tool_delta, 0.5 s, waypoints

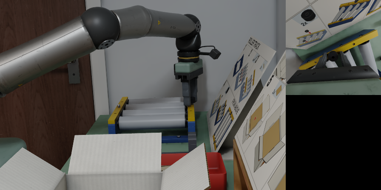R 128 313 1332, 0 100 0, -47 0 -88, 42. Camera 400, -1 21 98, 100 6 0

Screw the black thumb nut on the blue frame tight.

R499500500500500441458
